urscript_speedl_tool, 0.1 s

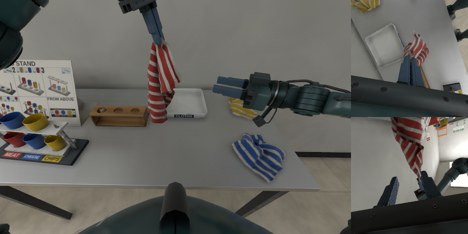R 129 193 346, -90 3 43, -43 -1 -90, 47. L -45 87 402, 28 96 6, -60 22 -77, 2. Base. Head 0 43. Camera 478, 0 68 73, 100 0 0

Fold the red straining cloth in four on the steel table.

speedl(in_tool([-0.014, 0.036, -0.001, -0.13, -0.06, -0.02]), a=5) # right
rq_move(145) # right
speedl(in_tool([0.018, 0.041, -0.004, -0.08, 0.12, -0.68]), a=5) # left
rq_move(255) # left
set_base([0.000, 0.000, 0.00])
set_head([0.00, 0.00])
